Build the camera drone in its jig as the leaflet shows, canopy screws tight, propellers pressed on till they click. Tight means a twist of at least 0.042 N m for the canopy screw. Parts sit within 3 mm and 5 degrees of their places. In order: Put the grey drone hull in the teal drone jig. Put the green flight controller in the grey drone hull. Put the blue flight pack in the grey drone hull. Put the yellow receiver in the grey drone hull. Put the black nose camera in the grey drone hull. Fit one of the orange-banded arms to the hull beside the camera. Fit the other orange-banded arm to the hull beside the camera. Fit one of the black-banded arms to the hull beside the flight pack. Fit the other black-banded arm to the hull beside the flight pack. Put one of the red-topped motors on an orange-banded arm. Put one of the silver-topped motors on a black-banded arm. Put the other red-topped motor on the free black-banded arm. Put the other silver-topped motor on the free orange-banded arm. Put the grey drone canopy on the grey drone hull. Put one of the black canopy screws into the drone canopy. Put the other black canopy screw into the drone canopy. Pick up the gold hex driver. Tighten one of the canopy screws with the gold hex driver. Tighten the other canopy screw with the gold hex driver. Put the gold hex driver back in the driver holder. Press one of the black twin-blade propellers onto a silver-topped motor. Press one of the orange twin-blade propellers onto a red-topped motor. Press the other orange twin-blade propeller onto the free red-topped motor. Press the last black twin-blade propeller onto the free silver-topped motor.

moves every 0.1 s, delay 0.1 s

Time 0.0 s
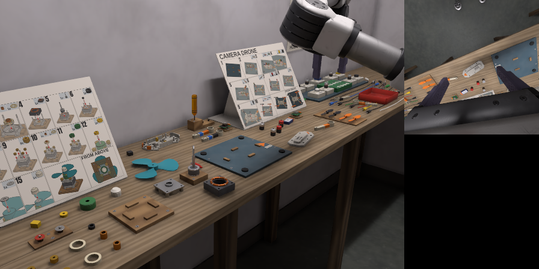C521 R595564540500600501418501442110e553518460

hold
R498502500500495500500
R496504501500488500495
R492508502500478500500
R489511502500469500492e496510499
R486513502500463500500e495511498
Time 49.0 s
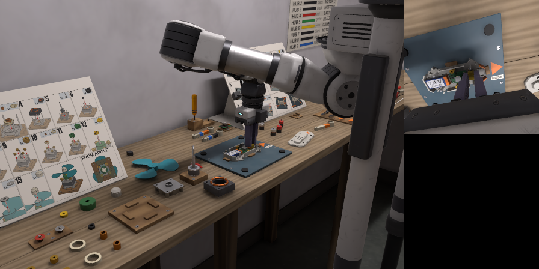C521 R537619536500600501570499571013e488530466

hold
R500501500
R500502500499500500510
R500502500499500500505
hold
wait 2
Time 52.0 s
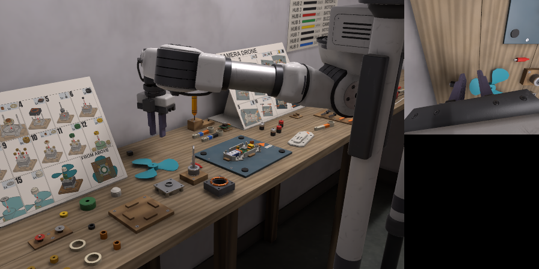C521 R458608530501600500579499439030e486540445

R455511497501524501500
R470515498501516501500
R485516500500508501500
R496511501
R499504500500501500500
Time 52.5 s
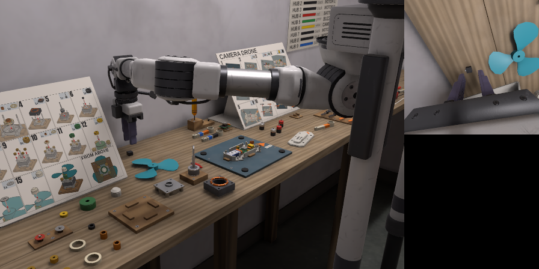C521 R442614529501600501558500419030e485546449

R500500500
hold
hold
hold
hold
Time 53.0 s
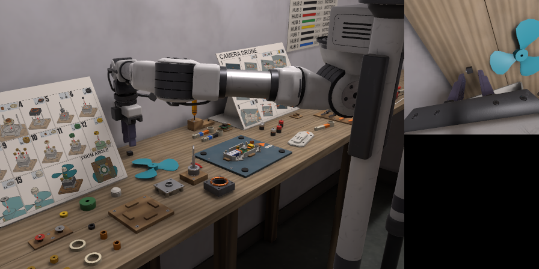C521 R442615529501600501557500418030e485546450

R499505502
R498509503
R498514504
R498516503
R499515502
R499511501
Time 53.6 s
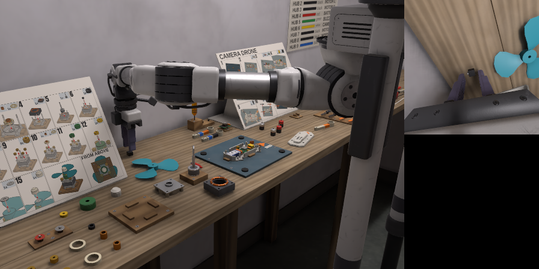C521 R441620531501600501557500418030e484549452

R500506500
hold
hold
R500500500500500500483
hold
hold
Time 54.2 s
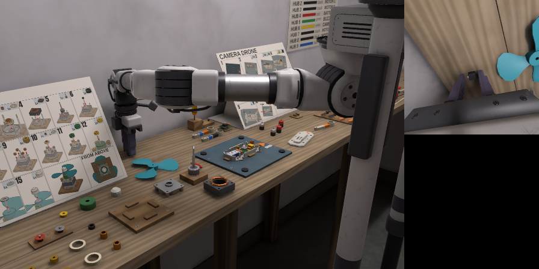C521 R441623531501600501558500418030e484551452

hold
hold
hold
R500499500500500500494
hold
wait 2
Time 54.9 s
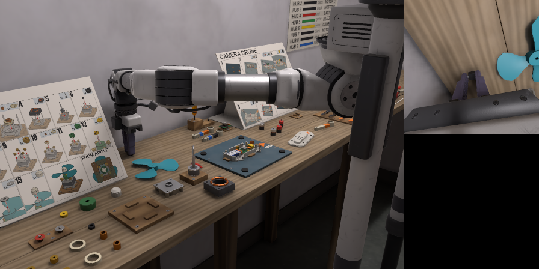C521 R441623531501600501557500418018e484550452

R500493500
R500483500
R503468500500501500500
R510460501499504500500
R526467502498510499500
R543481504498517498500
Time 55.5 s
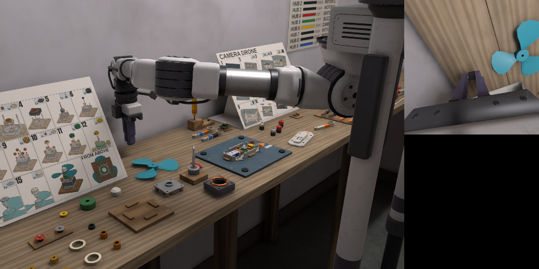C521 R442611531500600500556500417018e485544451

R552493505497520498500
R554498505496521499500
R555500505496522499500
R555500504497522498500
R554500504497522498500
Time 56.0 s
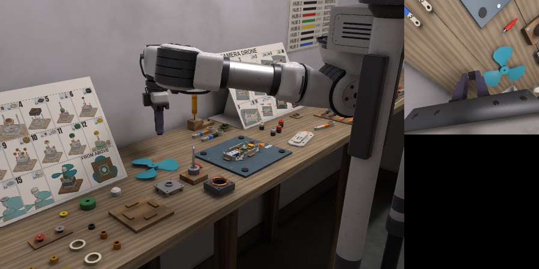C521 R468606533501600495524495403018e486539448

R554500505496521499500
R554500506496521500500
R554500505496521500500
R554500505496522500500
R553500505497522500500
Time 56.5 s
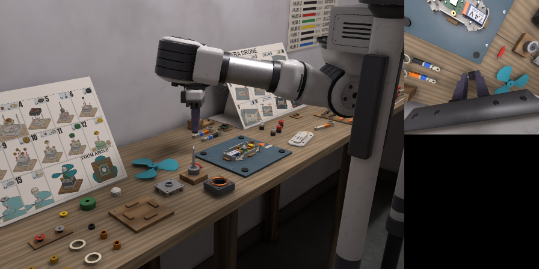C521 R496606536498599488486488402018e486536453

R553500505497521501500
R553500505497521501500
R553500506497521501500
R552501506497521501500
R549507505497520501500
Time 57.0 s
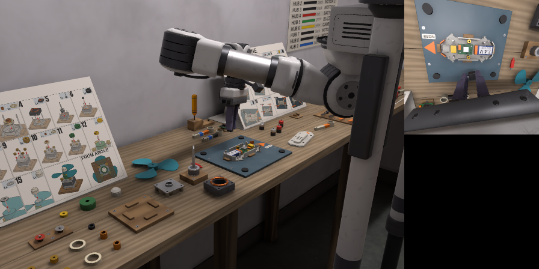C521 R524606538490598485450482415018e487534468

R542514504498517501500
R527518503499511501500
R512517501
R503511500500501500500
hold
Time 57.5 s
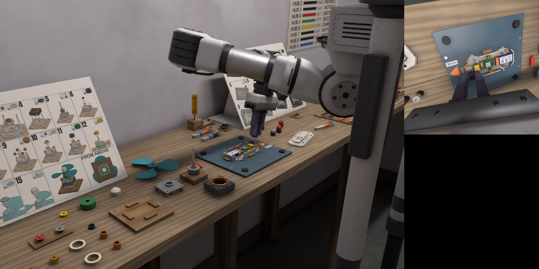C521 R541613540484598485431478431018e490536483

hold
hold
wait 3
R501502500
R501504499
R501507499
